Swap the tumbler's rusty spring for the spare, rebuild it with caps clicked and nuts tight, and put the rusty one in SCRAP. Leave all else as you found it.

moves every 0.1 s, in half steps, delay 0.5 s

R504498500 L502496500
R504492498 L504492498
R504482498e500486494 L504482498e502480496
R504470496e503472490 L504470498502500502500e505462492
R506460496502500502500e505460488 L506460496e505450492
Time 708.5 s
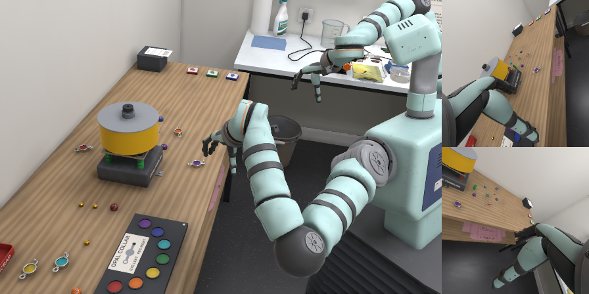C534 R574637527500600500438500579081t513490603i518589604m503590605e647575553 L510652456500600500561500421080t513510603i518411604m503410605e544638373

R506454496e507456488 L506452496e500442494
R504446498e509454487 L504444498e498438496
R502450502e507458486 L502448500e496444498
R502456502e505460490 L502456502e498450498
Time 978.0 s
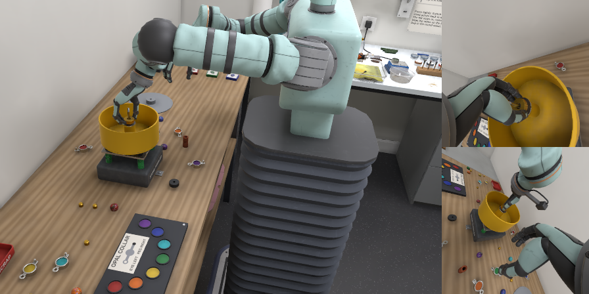C534 R477641549500600499409500459050t513508605i520571605m505570605e529624620 L443657509511599505588488547021t513477604i521445605m505443605e473577452

L502498498502606500500
L502498498500604500500
L502496500500604500500
L502496500502604500500
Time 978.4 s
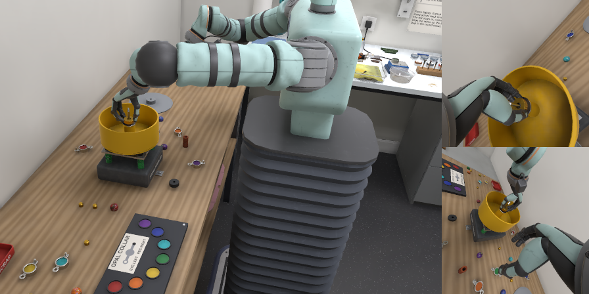C534 R477641548500600500409500459050t513508605i520571605m505570605e529624619 L444657509512599496595487471020t514477604i520445606m504443605e475581436

L502498500502604498500
L502498500500604498500
L504496500500606500500
L504496500502598500500
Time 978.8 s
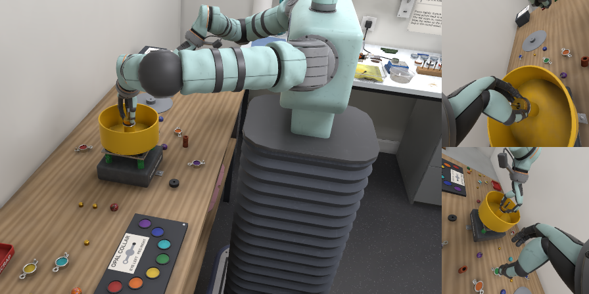C534 R477641548500600500409500459050t513508605i520571605m505570605e530624619 L444657509506599488545487412020t513477604i521445605m504443605e477583430

L504496502500560498500
L504496502500522500500t500474490
L504496500
hold
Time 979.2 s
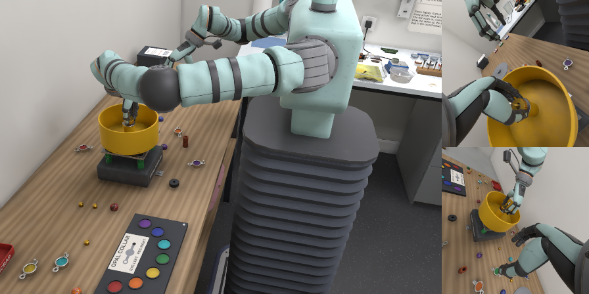C534 R477641548500600500409500459050t513508605i520571605m505570605e530624619 L444657509496599488469487406020t513477604i521445605m504443605e476594435

L504496500500504500500
L504496500500522500500
L504496500500540500500
L504496502500548500500
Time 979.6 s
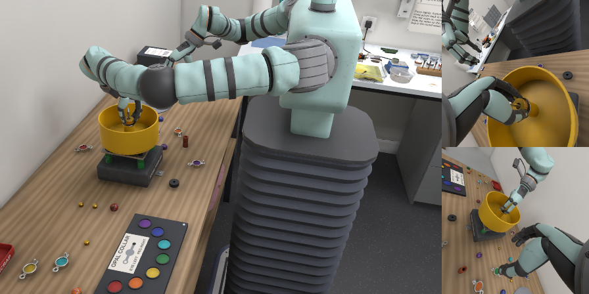C534 R477641548500600500409500459050t513508605i520571605m505570605e530624619 L444657509492599492430488430020t514477604i521445605m504444605e475597444

L504496502498550500500
L504496500498550502500
L504496500500548502500t499474490m501512496
L504496500500536500500
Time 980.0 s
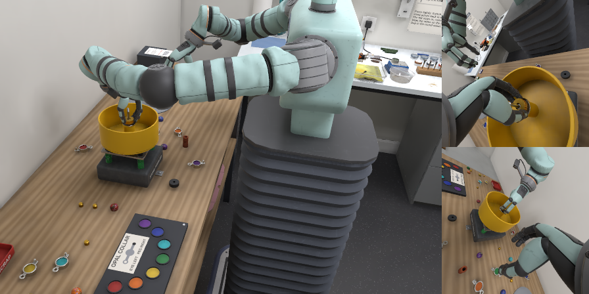C534 R477641548500600500409500459050t513508605i520571605m505570605e530624619 L444657509491599493425488435020t513477604i521446605m504444605e475597446

L504496500500524500500e498494522
L504496500500520500500
L504496498500498500500
hold
